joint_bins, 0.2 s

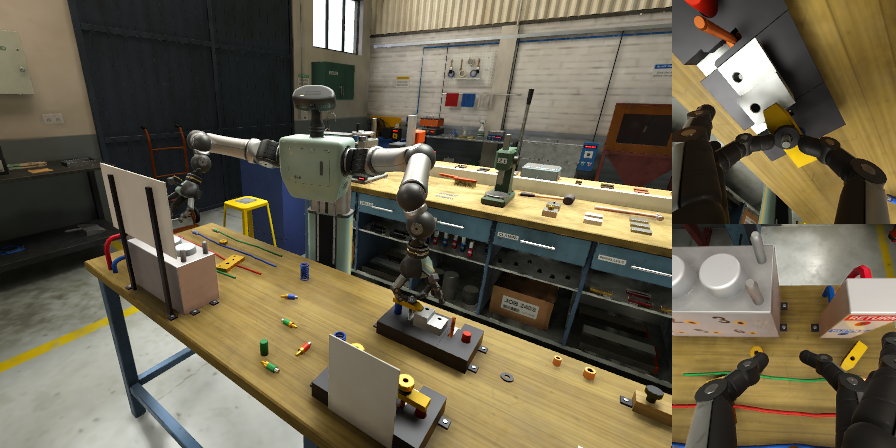R joints 127 78 -116 132 -77 -19 -119, 515 -384 197, 57 -11 -81, -17 -98 1, 35, tips 0 -27 145, 23 102 129, 0 26 146, -23 101 131. L joints 113 51 -134 60 -75 25 -135, 576 552 102, -1 0 -100, 61 -79 -1, 23, tips 0 24 130, 23 -82 143, 0 -17 130, -23 -82 143. Torso joints 715. Base. Camera 1462 664 655, -87 -35 -35, -38 93 2

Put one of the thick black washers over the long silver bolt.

128 128 128 128 128 128 128 71 128 128 128 128 128 128 128 128 128 128 128 128 128 129 128 129 129 128 128 17 128 128 128 128 128 128 128 128 128 128 128 128 128 128 128 128
